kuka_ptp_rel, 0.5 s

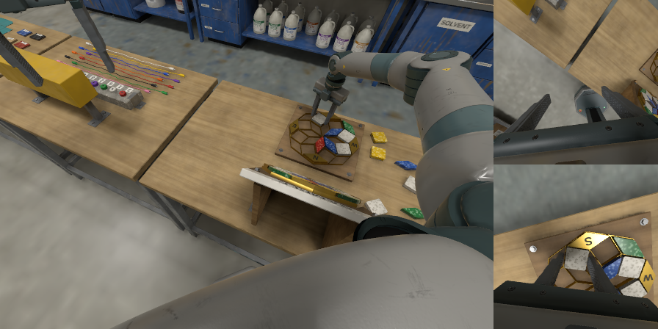R joints 74 50 -103 50 -81 64 67, 667 -577 43, 0 1 -100, -92 -39 0, 60. L joints 113 33 -96 92 -71 96 -121, 621 173 470, 0 0 -100, 0 -100 0, 128. Torso joints 864. Base. Head -20 57. Camera 123 -26 735, 51 -19 -84, -34 -94 0

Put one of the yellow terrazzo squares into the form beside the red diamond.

R: PTP_REL {A1 2.92, A2 4.63, A3 -0.03, A4 5.74, A5 -1.35, A6 1.87, A7 -4.17}
R: GRIP(70.3)
L: PTP_REL {A1 0.03, A2 -0.01, A3 0.01, A4 0.06, A5 0.02, A6 0.01, A7 0.07}
